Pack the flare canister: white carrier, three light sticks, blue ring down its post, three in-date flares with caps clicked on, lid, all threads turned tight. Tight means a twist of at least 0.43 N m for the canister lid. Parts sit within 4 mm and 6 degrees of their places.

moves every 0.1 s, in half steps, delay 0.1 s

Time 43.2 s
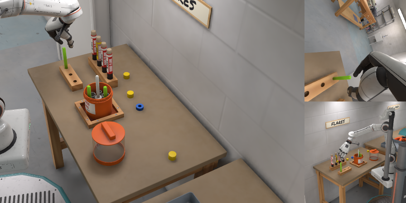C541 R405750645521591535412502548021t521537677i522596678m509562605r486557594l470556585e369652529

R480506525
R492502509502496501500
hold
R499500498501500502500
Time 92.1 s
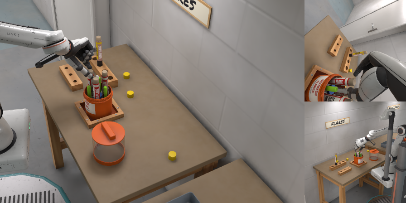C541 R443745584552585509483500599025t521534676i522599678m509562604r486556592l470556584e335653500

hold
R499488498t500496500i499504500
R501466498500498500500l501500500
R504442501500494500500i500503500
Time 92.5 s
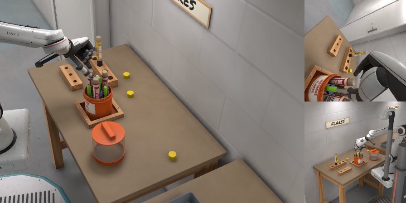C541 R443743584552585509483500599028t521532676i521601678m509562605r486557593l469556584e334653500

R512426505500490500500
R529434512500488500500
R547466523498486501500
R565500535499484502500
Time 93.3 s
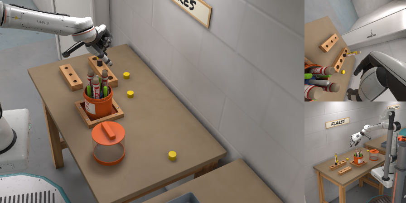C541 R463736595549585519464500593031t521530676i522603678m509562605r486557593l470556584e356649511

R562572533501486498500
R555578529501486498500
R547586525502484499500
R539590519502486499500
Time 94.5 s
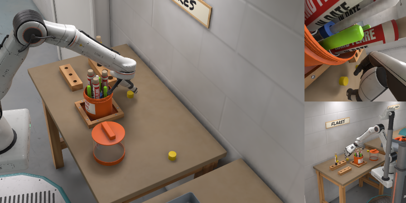C541 R486784609542585532441500580031t521530676i522603678m509562605r486557593l470556584e405666532

hold
hold
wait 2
R497496497
hold
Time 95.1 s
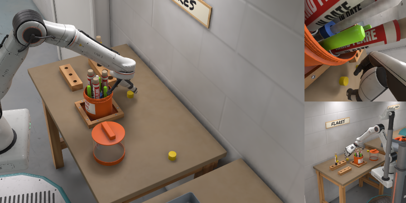C541 R486784609543585531440500580031t521530676i522603678m509562605r486557593l470556584e405666532

hold
hold
R497514497t500504500i499496500
R496532493
R496538493t500504500i500496500
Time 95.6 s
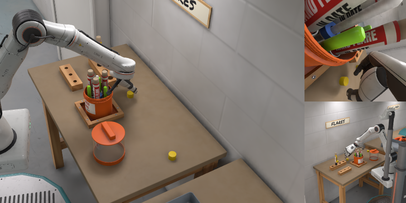C541 R486785608543585531441500580030t521531676i522603678m509562605r486557593l470556584e405666532

R499528496t500503500i500495500
R498520499i500495500
R499512498t500502501i500495500
R498504499t500503501i500495500
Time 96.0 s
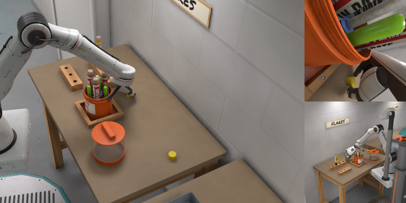C541 R486792608543585531441500580023t521536676i521597678m509562605r486557593l470556584e409669533

Rt500504500i500495500
Rt500505500i500495500
Rt500505500i500495500
Rt500505500i500494500
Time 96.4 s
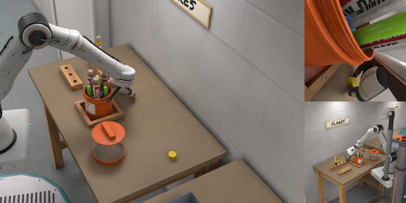C541 R485793608543585531441500580016t522540677i522592678m509562605r486557593l470556584e409669533

Rt500502499i500496499
R499494498t500503498m500500496r500501497l500500497
R499474498r500500496
R499448498t500504499m500500495r500500496l501500496
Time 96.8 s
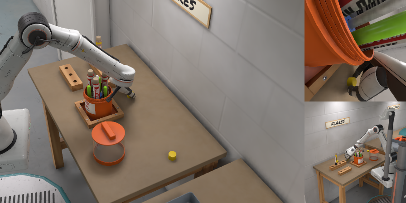C541 R485792608543585531441500580015t521540677i522589678m509562604r486557593l470556584e409669533

R499422496500504500500m500500496r500501496l501501497
R496404495
R489396493500504500500
R485396486500506500500m500500498r500501499l500500499
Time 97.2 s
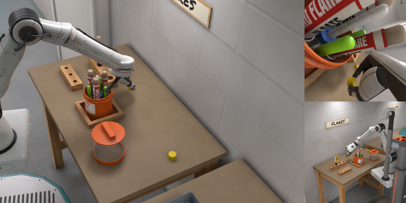C541 R485777607543585531442500581014t521540676i522590678m509562599r486558587l470557579e401663530

R477398478501506502500
R468402470501506502500
R459408462500504500500
R454414458500504500500
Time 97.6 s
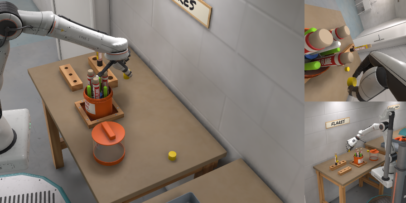C541 R480755603544585529446500584014t521541676i522590678m509562597r486558587l469557578e387655524

R450416453500506500500
R447424449
R441446445499504502500
R441470443499506502500
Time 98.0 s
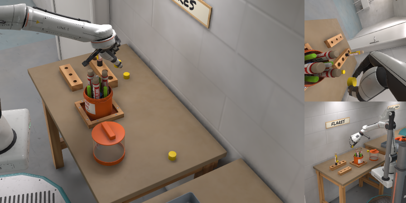C541 R470737594546584528448500586014t521541676i522590678m509562597r486558587l469557578e369650516

R451496454
R465510469498502501500
R484512482499502502500
hold
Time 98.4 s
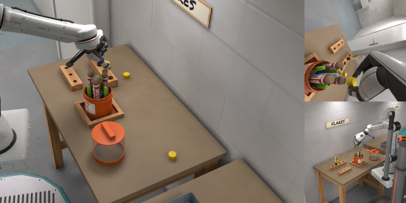C541 R459735584547584526451500587014t521541676i522590678m509562597r486558587l469557578e355649511

hold
hold
hold
hold
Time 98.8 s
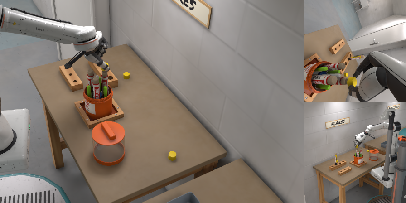C541 R458736583546585526452500588014t521541676i522590678m509562597r486558587l469557578e355649511

R497508497502500499500
R496516495504500501500
R499520496
R499522498
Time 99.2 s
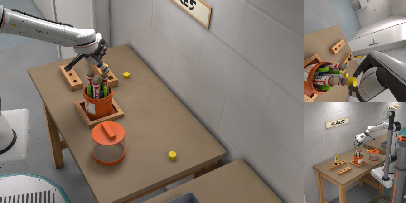C541 R458738583546585527452498588014t521541676i522590678m509562597r486558587l469557578e355649511

R499522498
R498520499t501502500
Rt500501500i500499500
R499500498t500499500i500501500
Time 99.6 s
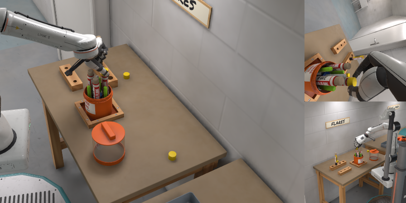C541 R458743583546585527452498587015t521540677i522590678m509562597r486558587l469557578e357649512

R499492498i500502500
Rt500498500i500502500
R499496498t500498500i500503500
Rt500494500i500507500m500500501r500500501l500500501
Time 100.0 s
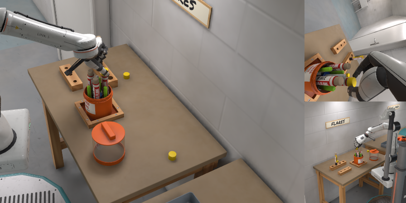C541 R458742583546585527452498588018t521538677i522592678m509562597r486558587l469557578e356649512

Rt500493500i499509500m500500503r500500503l500500502
Rt500495500m500498505r500498504l500500502
Rm500499505r500498504l500500502
R500494500m500500503r500500503l500500502
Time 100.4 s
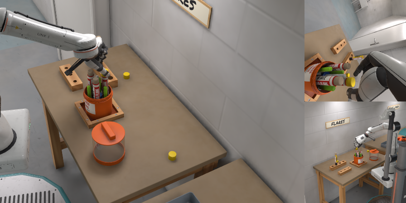C541 R458742583546585527452498588028t521532677i521601678m509561601r486557590l469557580e356649512

R500474500500498500500t500498500i500502500m500501503r500500503l501500502
R501452502500496500500l501500502
R504446513500494500500l501499502
R510460533500492500500
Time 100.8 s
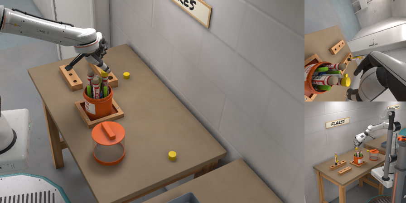C541 R458735584545585528450498587031t521530676i521603678m509562605r486557593l470557583e355649511

R519494555500492500500
R526528572500490500500
R529548581500490500500
R529556587500490500500
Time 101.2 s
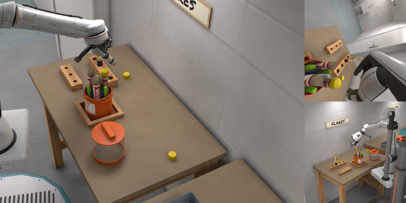C541 R463736597543585530444499583031t521530676i521603678m509562605r486557594l470556584e364649515

R527558588501490498500
R527558588503490497500
R528556585503490497500
R528556585502490499500
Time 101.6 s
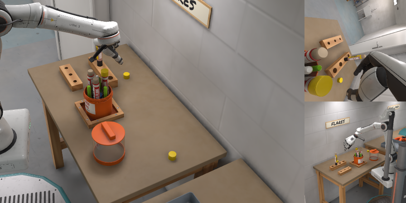C541 R469748616541585533438499579031t521530676i521603678m509562605r486557594l470556584e381653525

R528556585502490499500
R528558585503490497500
R525562580503490497500
R523568575501490498500
